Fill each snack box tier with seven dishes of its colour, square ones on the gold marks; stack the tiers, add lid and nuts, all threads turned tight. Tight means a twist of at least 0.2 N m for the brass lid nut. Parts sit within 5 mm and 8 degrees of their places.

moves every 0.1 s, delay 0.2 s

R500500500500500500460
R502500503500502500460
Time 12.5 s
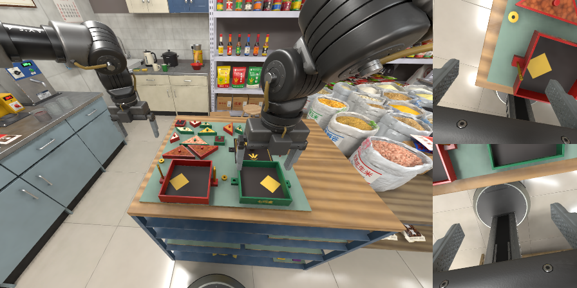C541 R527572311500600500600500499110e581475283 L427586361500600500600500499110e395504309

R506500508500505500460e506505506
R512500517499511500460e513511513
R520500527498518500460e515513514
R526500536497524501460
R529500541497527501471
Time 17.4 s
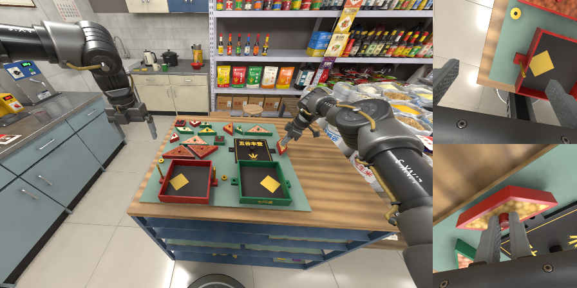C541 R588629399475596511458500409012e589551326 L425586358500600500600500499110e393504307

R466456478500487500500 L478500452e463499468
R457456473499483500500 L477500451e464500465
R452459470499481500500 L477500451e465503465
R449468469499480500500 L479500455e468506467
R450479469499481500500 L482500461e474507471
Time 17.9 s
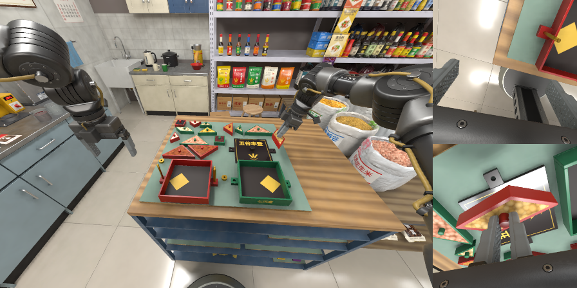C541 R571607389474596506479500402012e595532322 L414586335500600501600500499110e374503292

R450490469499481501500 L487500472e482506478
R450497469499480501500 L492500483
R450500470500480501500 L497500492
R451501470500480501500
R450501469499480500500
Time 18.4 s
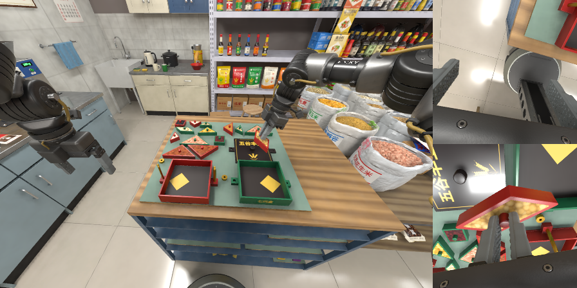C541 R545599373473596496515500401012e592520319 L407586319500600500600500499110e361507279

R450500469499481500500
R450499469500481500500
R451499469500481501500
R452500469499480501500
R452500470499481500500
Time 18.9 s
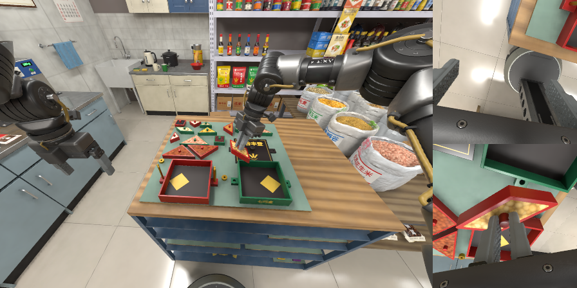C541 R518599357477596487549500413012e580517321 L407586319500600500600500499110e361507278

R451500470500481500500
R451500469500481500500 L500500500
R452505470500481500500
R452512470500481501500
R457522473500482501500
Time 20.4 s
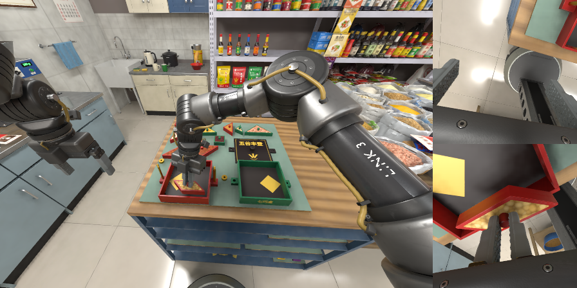C541 R472618329489596475592500460012e535527322 L407586319500600500600500499110e361507279

R501501500
R501504500
R501507500
R501509499
R501510499
R501510498
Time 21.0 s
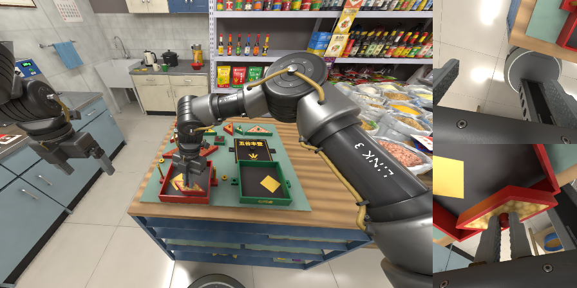C541 R472620329489596475592500460012e535528323 L407586319500600500600500499110e361507279

R501511498
R500511499
R500511500
R500511500
R500510500
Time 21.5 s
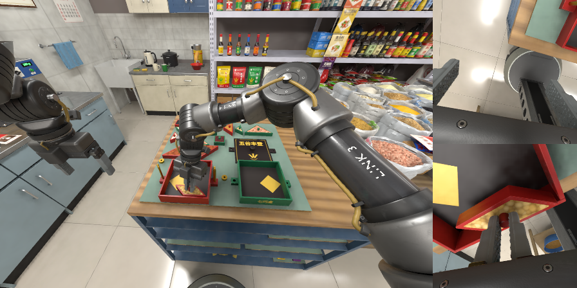C541 R472626328489596475592500460012e535532324 L407586319500600500600500499110e361507279

R501507500
R501504500
R500503500
hold
hold
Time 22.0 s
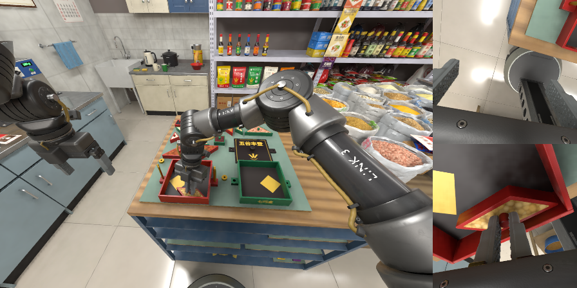C541 R472631328489596475592500460012e534535324 L407586319500600500600500499110e361507278

hold
R500500499500500500512
hold
hold
hold
hold
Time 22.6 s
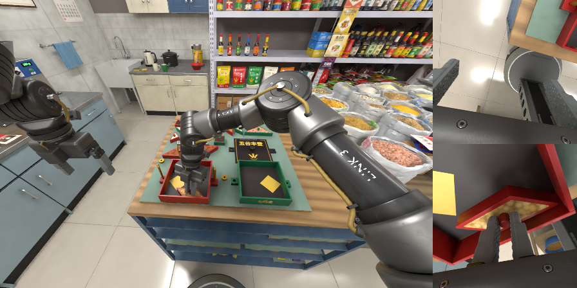C541 R472631328489596475591500460015e534535324 L407586319500600500600500499110e361507278

hold
R501493500
R501483500
R500470500
R500460500
R500455500
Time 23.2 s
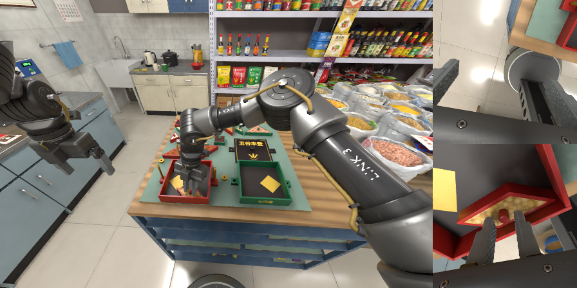C541 R472628328489596475592500460024e534533324 L407586319500600500600500499110e361507278

R500457499
R500466500
R501478500
R500490500
R500497500
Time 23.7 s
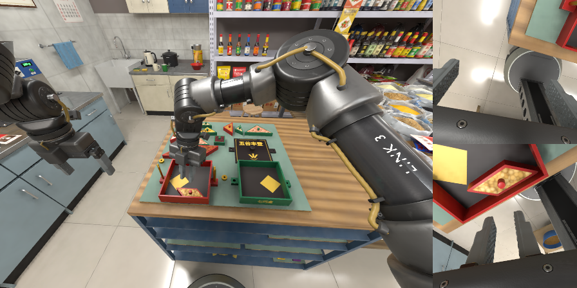C541 R472608328489596475591500460024e537519320 L407586319500600500600500499110e361507279

hold
hold
hold
B500500495
B500500481
B500500465
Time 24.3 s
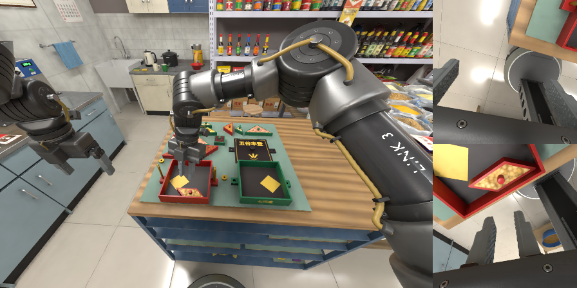C541 R472604328489596475592500460024e537517319 L407586319500600500600500499110e361507278

R503500501 L503499502 B500500456
B500500460
B500500475
L498500498 B504500492
R496499498 B514500500
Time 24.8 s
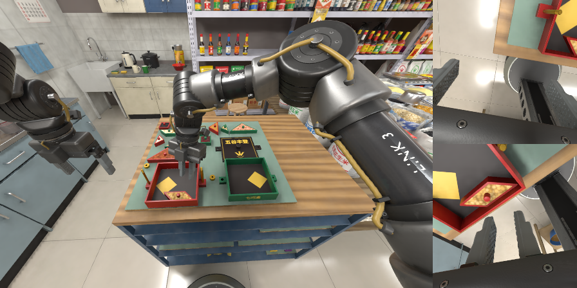C541 R472604328489596475591500460024e538517319 L407586319500600500600500499110e362507280

B524500501
B525500501
B515500501
L502499499 B505500504
B500500514
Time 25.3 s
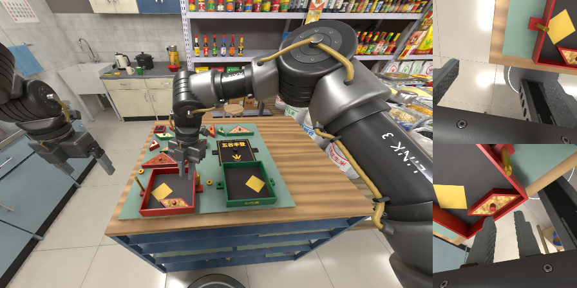C541 R472604328489596475592500460024e537517319 L407586319500600500600500499110e362507278

B499500527
L498499495 B499500538
R498502503 B500500548
L499502505 B500500556
B500500564
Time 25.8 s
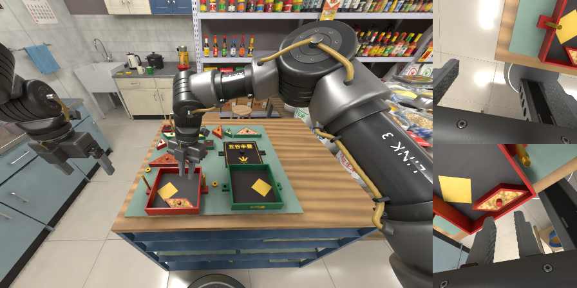C541 R472604329489596475592500460024e535517322 L407585319500600500600500499110e360507278

R499498496 B500500570
B500500576
B500500578
B500500579
B500500576
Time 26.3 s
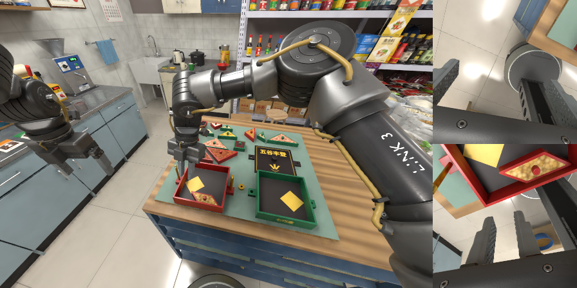C541 R472604328489596475592500460024e533517320 L406586319500600500600500499110e359507274

L501499499 B500500574
B500500570
B500500564
B500500554
L502500501 B500500545
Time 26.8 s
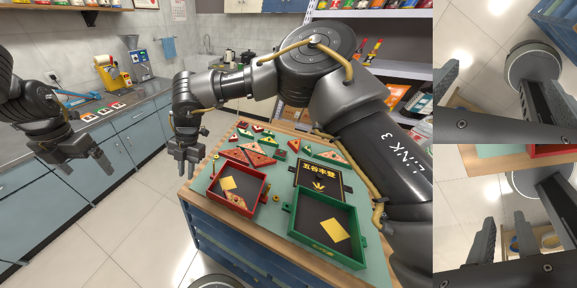C541 R472604328489596475592500460024e536517319 L406586319500600500600500499110e361507278

B500500536
R502500500 B500500525
L501500500 B500500512
R502500501 L502500501
hold
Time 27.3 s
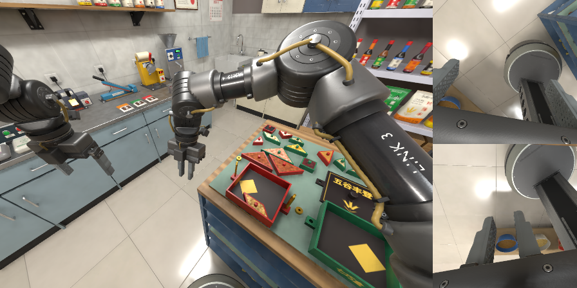C541 R472604328489596475592500460024e537517319 L407586319500600500600500499110e361507278

hold
hold
hold
hold
hold
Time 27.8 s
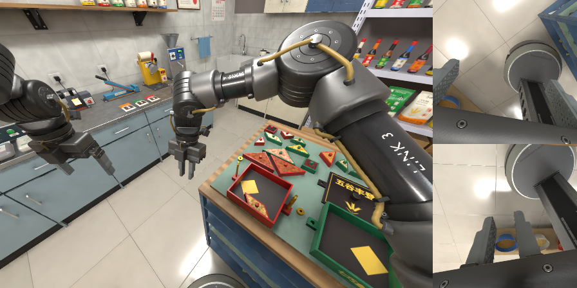C541 R472604328489596475591500460024e537517319 L407586319500600500600500499110e361507278

hold
R507500502500503500500
R514500505501508500500
R526500509501515499500
R538500514501521499500
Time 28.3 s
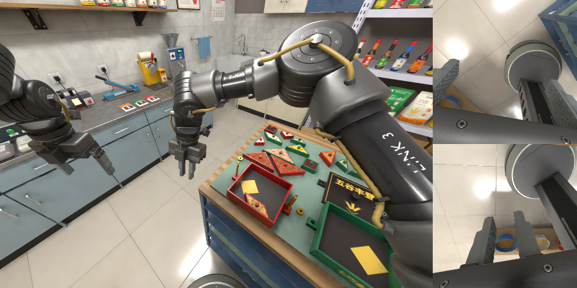C541 R473604329489596475591500458024e538517319 L407586319500600500600500499110e361507278

R548500517502526499500
R554500519503528498500
R555500519503529497500
R554500519502530496500
R555500519502530495500
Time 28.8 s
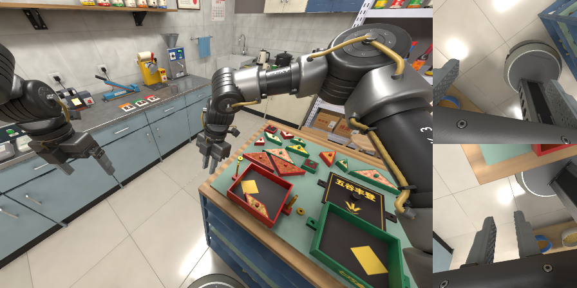C541 R494604336482597484568500426024e562518323 L407586319500600500600500499110e361507278

R555500520502530495500
R555500519501529495500
R556500519501529494500
R556500518500529494500
R556502518500530495500e528499489
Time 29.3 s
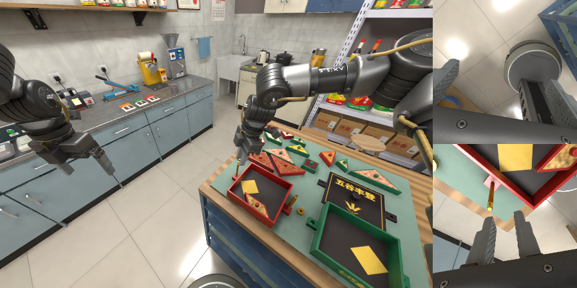C541 R523604346485599497518500402024e587519320 L407586319500600500600500499110e361507278

R556507518499530495500
R556514518499530495500
R556524518499529495500
R555532518498529496500
R551534516498527497500
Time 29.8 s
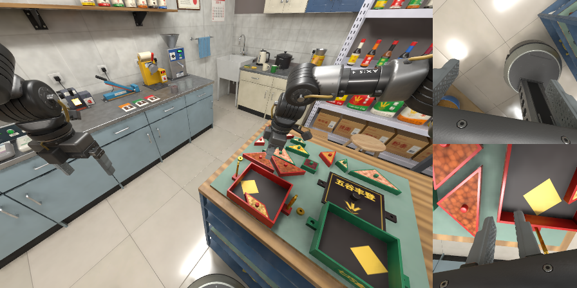C541 R551606355493600502469499405024e602521315 L407586319500600500600500499110e361507279

R544531514499524498500
R532523510500517498500
R520514506500510499500
R509506502500505499500
hold
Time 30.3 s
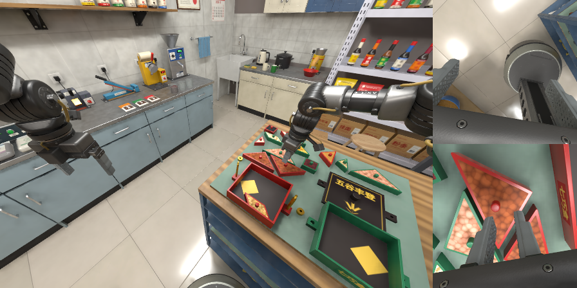C541 R577622363499600500427499431024e610533314 L407586319500600500600500499110e361507278

R499499500
hold
hold
hold
R500502500
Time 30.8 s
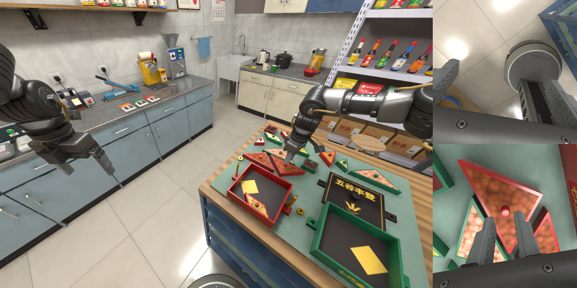C541 R581625364500600500423500436024e611534315 L407586319500600500600500499110e361507279

R500504500
R500509500
R500512500
R500514500
R500513500
R500510500
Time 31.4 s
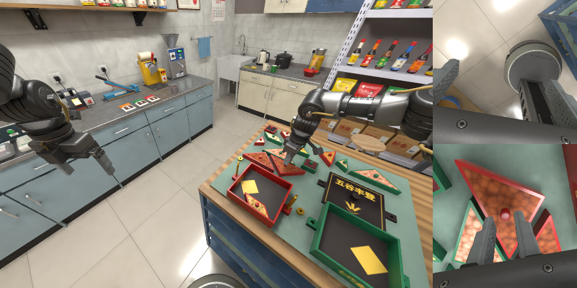C541 R581628364500600500423500436024e610536315 L407586319500600500600500499110e361507279

R500506500
hold
hold
R500500500500500500476
hold
